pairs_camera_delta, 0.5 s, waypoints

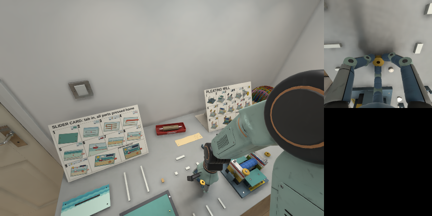R 200 365 602, 0 80 60, 16 -60 79, 21, tips 0 -17 146, 16 9 146, -17 10 147. Base. Camera 668, 0 -80 -60

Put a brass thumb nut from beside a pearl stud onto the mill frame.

position x=+0 y=-11 z=-8 grip=-15 thumb thumb_x=+0 thumb_y=+14 thumb_z=-7 index index_x=-18 index_y=-10 index_z=-10 middle middle_x=+20 middle_y=-12 middle_z=-12 | base forward=+0 left=+0 turn_left=+0.0
